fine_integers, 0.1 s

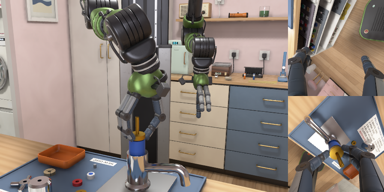R 663 7 149, 10 -18 -98, 52 -83 21, 28, tips 0 -23 145, 12 21 146, -12 22 147. L 254 220 84, 44 0 -90, -90 0 -44, 126, tips 0 75 145, 12 -74 147, -12 -74 147. Base. Camera 1268 41 375, -97 -3 -22, -3 100 0
66312,748,14896,28245,8099,723,2771,0,-2303,14490,1151,2146,14633,-1152,2210,14683,25364,22039,8427,-19704,19695,-4581,12610,0,7517,14543,1152,-7408,14653,-1151,-7408,14653,0,0,0

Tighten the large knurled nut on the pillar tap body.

66400,803,14910,29368,-1238,-109,1297,0,-1010,14073,1152,1130,14334,-1152,1155,14310,25343,22020,8432,-19711,19703,-4562,12610,0,7519,14542,1151,-7410,14652,-1151,-7410,14652,-3,-3,0
